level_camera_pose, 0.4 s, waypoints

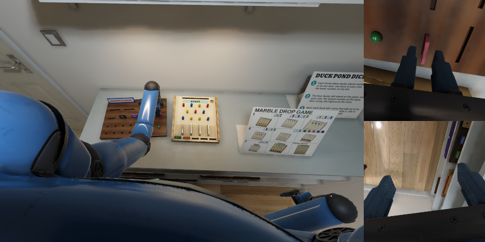R 479 749 -3, 0 100 0, -31 0 95, 94. L -153 804 530, 0 100 0, -5 0 100, 26. Base. Camera 876, 0 87 50, 100 0 0
R620687249500600500469500595094 L462701383500600500495500600026 B500500500

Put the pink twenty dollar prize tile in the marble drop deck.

L462708383500600500495500600026
